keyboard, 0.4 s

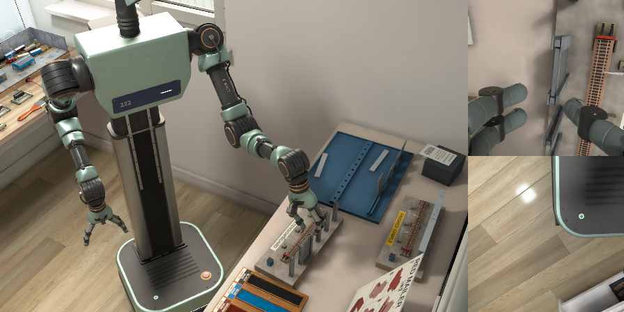R -539 1469 1328, 0 100 0, 89 0 46, 126, tips 0 -75 146, 12 74 147, -12 74 147. L 184 1209 1105, 22 96 -16, -79 27 56, 30, tips 0 24 146, 12 -23 147, -12 -23 147. Base. Camera 2139, -3 64 77, 100 4 0

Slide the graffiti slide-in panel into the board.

L> d55 r10 w62 k2 e1 l2 x1
